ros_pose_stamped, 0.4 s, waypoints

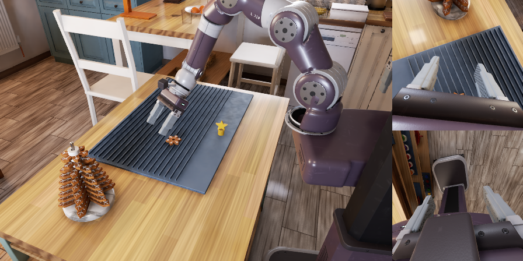R 256 -111 274, 0 0 -100, 0 -100 0, 94. L 146 637 136, -45 47 -76, 71 70 1, 68. Base. Camera -619 405 693, 80 11 -59, 14 -99 1
right_pose: {position: {x: 0.2558, y: -0.1108, z: 0.2740}, orientation: {x: 1.000, y: 0.000, z: 0.000, w: 0.001}}
right_gripper: {position: 0.0940}
left_pose: {position: {x: 0.1463, y: 0.6369, z: 0.1362}, orientation: {x: -0.361, y: -0.866, z: -0.139, w: 0.319}}
left_gripper: {position: 0.0676}
base: {forward: 0.0000, left: 0.0000, turn_left: 0.000}

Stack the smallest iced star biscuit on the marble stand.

right_pose: {position: {x: 0.2564, y: -0.1109, z: 0.2738}, orientation: {x: 1.000, y: 0.000, z: -0.001, w: 0.000}}
left_pose: {position: {x: 0.2310, y: 0.5884, z: 0.0767}, orientation: {x: -0.349, y: -0.878, z: -0.125, w: 0.303}}
